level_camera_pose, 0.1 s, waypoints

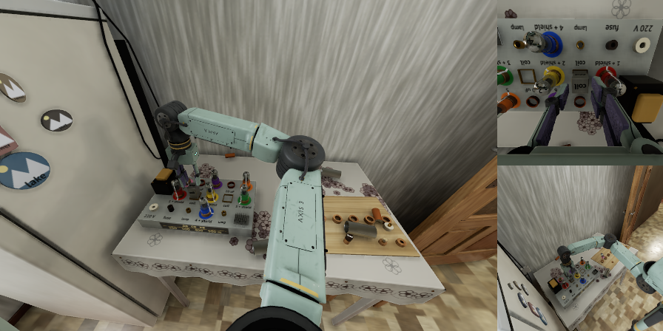R -213 421 450, 0 100 0, -100 0 9, 39. Base. Head 20 38. Camera 565, 0 62 79, 100 0 0
R447605362500600500400500509039 B500500500 E500500

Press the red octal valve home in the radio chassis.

R447600363500600499400500510039 E504500
